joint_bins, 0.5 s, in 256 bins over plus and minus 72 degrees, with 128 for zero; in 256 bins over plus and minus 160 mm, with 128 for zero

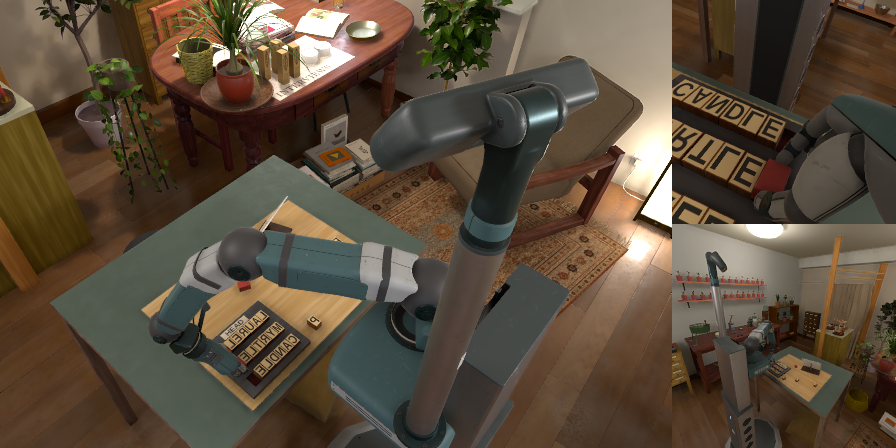R joints -34 77 72 70 -137, 423 206 44, 10 -43 -90, -99 -2 -10, 18, tips 15 24 124, 15 70 125, 7 44 68. Torso joints 800. Base. Camera -181 559 1247, 45 -53 -72, -75 -66 3

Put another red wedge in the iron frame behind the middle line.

128 139 109 147 128 7 128 128 128 128 128 128 128 128 128 128 128 128 128
